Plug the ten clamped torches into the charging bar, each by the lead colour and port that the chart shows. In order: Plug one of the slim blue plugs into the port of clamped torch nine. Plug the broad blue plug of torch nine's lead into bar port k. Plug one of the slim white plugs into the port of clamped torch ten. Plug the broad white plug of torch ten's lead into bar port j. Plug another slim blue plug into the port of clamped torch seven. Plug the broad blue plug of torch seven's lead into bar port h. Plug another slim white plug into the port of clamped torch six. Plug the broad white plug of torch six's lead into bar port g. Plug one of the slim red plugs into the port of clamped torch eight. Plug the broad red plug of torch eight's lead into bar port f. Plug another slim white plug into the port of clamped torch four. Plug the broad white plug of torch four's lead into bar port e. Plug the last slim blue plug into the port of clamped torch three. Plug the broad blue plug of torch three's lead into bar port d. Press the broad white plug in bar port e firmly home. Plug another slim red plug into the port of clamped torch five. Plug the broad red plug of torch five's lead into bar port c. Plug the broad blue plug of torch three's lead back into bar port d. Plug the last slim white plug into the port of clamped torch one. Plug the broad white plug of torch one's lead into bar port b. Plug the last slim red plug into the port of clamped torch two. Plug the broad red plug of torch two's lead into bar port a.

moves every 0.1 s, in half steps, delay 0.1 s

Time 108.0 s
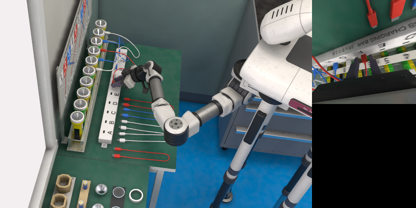C548 R492858604430567523469501405029e555811502

R525478491e510484485
R536458480490508503500e516456477
R537440466472524506497
R533440455451542510500
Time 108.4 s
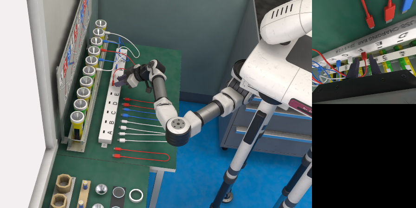C548 R497853602430567523467498406029e557807499

R525452446434558512500
R519472441427566511500e556368481
R517490437426568510500e557408479
R517498437426570510500e552460472
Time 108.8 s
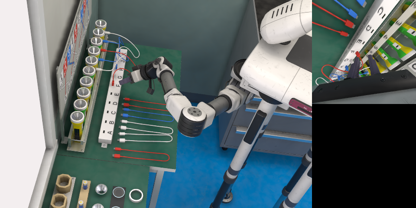C548 R503842590432571520436457436026e566781493

R517500437427572509500e551490464
R518502438427574509500e550502463
R518502438428574507500e550506466
R518502438428574507500e552496470
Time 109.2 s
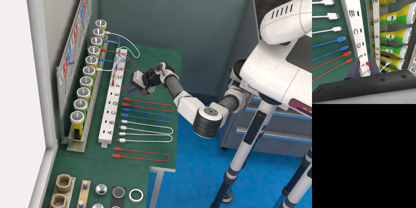C548 R507842575436575515427434518026e581776484

R518504435428576504500e552498472
R517508437429578503500e550498476
R516516444430578501500e540506478
R513538454436574500500e522496492
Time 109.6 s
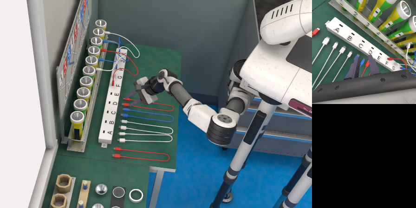C548 R511844561440579510460460582026e591776479

R508568471444566499500e497510498
R504574485457550499500e481532498
R502562494472534501500e479532501
R501538498483520499500e483516502
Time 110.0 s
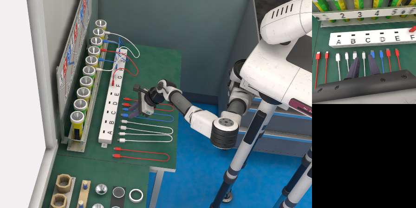C548 R512857556443582506502494600026e589781478

R500516500e490504503
R500504500
hold
hold
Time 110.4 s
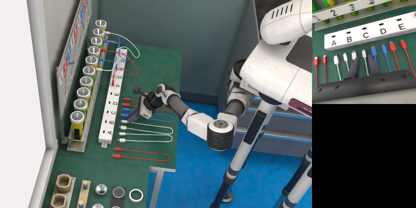C548 R512861555443582505508499600026e588781478

R489510501
R480522502500500503500
R480524502
R485522503
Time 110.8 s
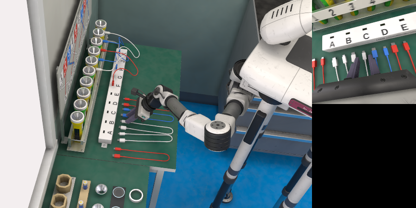C548 R510864556442581505508499600026e586783479

R487520500
R490518500
R494510501
hold
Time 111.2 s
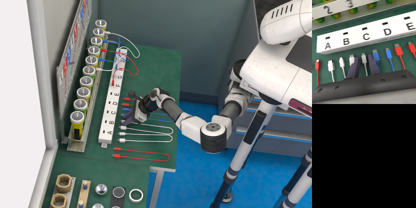C548 R507868556442581505508499600026e583787479

hold
R500502500500500500474
hold
hold
R498502499
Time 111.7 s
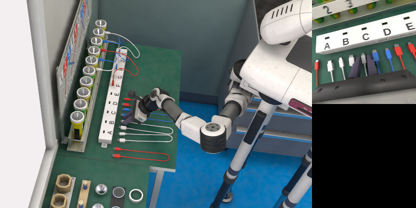C548 R507868556442581505508499600012e583787479

hold
hold
R498498499
R501484498
R503468500
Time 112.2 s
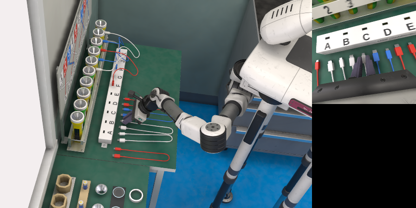C548 R507867556442581505508499600011e583787479

R504464501
R503468500
R503480500
hold
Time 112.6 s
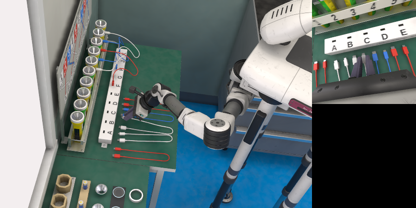C548 R508860556442581505507499600011e585782480

hold
hold
R498480503
R492454507
R487430510e508476503
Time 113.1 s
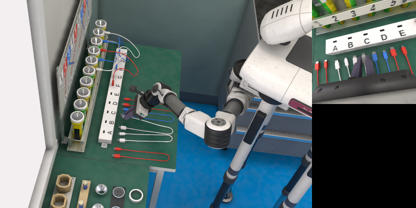C548 R508858556442581505508499600011e586780480

R480416515500502500500e503490502
R463422527e479486517
R445438541e448502528
R429464551500500500500e426526536
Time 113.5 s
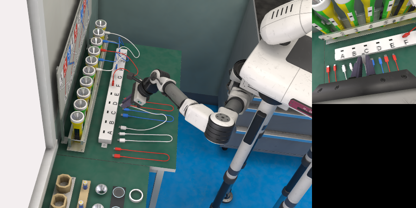C548 R503842560442582505508499600011e585775482

R421488555e418528545
R419504548e429516548
R424510535e443514544
R438512517502500501500
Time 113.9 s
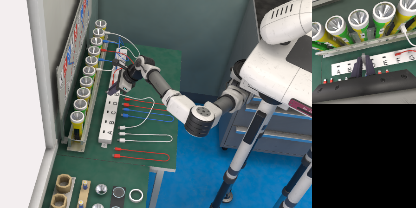C548 R484838572443582505508500600011e566780494

R455512505
R476508501
hold
hold
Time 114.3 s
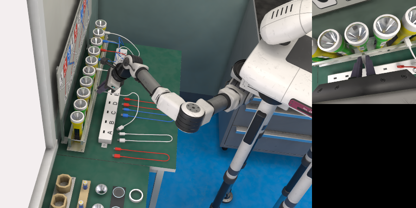C548 R476840574443582506508499600011e562782497

hold
hold
hold
hold
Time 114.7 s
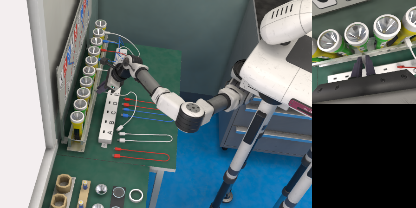C548 R476840574443582506508499600011e562782496

hold
hold
hold
hold
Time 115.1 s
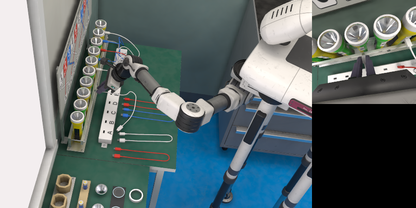C548 R476840573443582506508499600011e562782496

hold
hold
hold
hold
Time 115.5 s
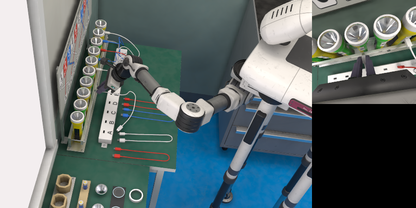C548 R476840573443582506508499600011e563782496

hold
hold
hold
R496500499
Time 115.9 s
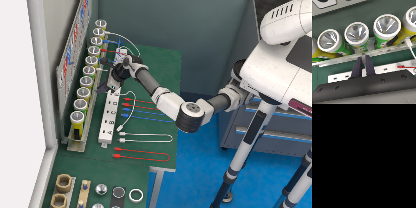C548 R476840573443582506508499600011e562782496

R492500501
R490500503
R490500503498500499500
R489500501
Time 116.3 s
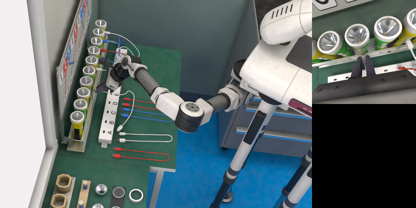C548 R475840574443582506508499600011e562782497

R487500500
R490500500
R490500500
R487500500
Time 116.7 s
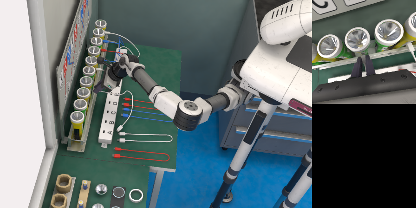C548 R473840574443582505508499600011e560783499

R484500500
R483502502
R483502502
hold
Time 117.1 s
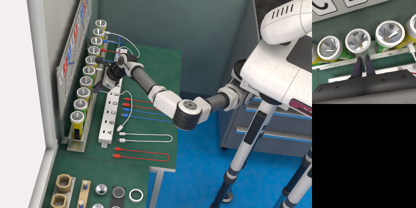C548 R472840574444583505508500600011e560783499

hold
R497500500
R503500500
R504500501
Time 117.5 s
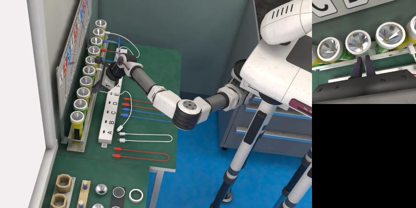C548 R471840574443582505508500600011e560783499

hold
hold
hold
R504500501501500498513
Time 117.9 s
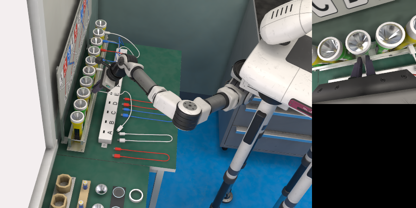C548 R471840574443582505508500600011e560783499

hold
hold
hold
hold
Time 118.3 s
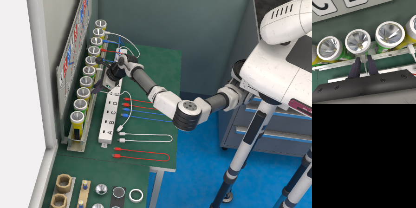C548 R472840574443582506508499600024e560783499

hold
R506490499
R514474498
R531468489498492499508
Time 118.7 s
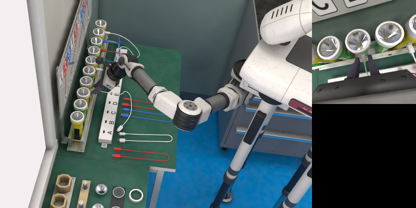C548 R473838574443582506508499600024e561781498

R553474475499474494500
R567492464498456493500
R575516450498438493500
R580530444495428496500e498504499
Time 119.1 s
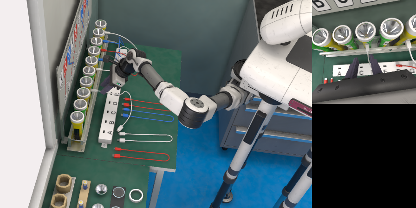C548 R483834569445584495490500599032e565775497

R580534441493424502500e490522500
R575540444491426508500e485518506
R568550449490432513500e482508516
R553564462489444514500e473504527
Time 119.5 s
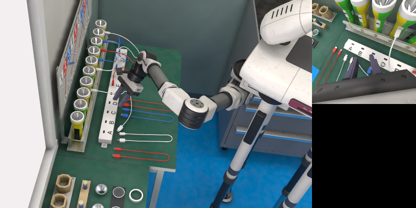C548 R501843555457581460435502576032e563777498

R527578478491462511500e466526527
R512574491494476508500e466538524
R504556498496486505500
R501532498499494502500
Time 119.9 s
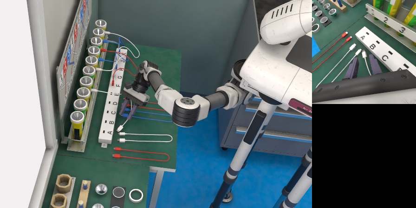C548 R507858551463575445417500556032e557783503

R500514500500498500500
hold
R500500500
hold
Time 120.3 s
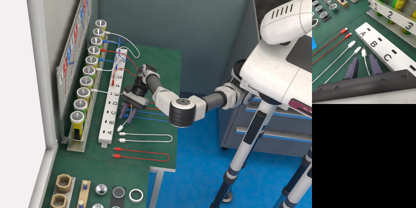C548 R507861551464575444416500555032e556784503

hold
hold
R493508489501502498493
R485516480505502497500
R485520478
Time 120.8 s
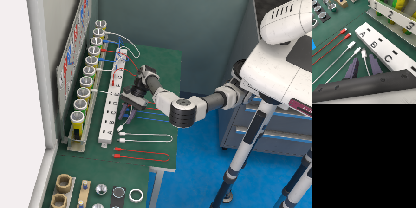C548 R506862549464576445417500555032e557784502

R486520482
R490520487501502498500
R493518489
R498512493
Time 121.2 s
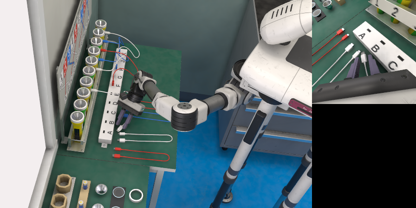C548 R503867545465577447417500556025e558787500

hold
hold
R500498500500500500475
hold
hold
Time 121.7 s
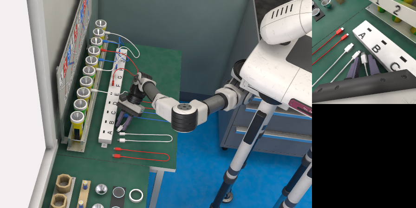C548 R503867545465577447417500556025e558787500

hold
hold
hold
R500498500
R500484503
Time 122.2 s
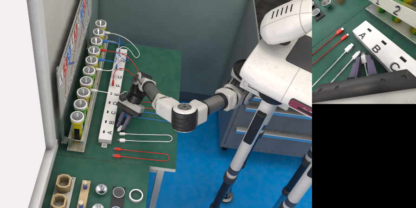C548 R503867545465577447417500556017e558787500

R502468504
R503464502
R503468502
R502482501
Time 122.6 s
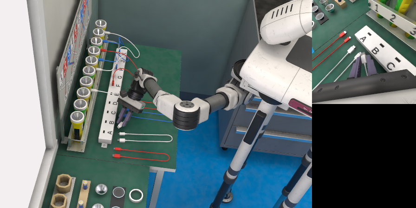C548 R503861546465577447417500556017e559784499

R499492502
hold
hold
R498480509513492510500e511506486
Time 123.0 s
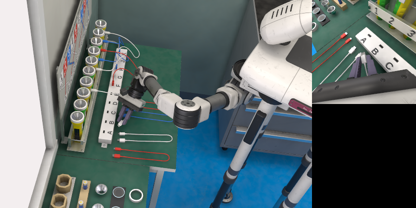C548 R503859546465577447417500556017e560782499

R494460521529482518500
R490452538547470527500
R485456557562460534500
R480472571574452533500
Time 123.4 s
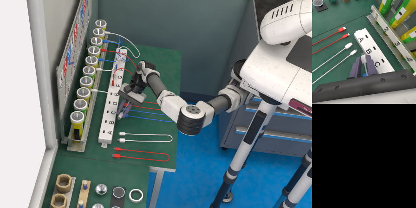C548 R502851552460584462411474537017e564784495

R479488578580450530500
R477496581583448524500e509600479
R477496581582448519500
R478496582584450513500
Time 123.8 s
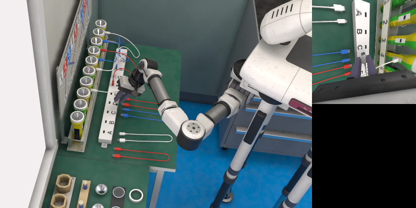C548 R497847572450586502418453469017e566805490

R480496581586452507500
R479504575584454500500
R478514564578460495500
R482524539557472496500
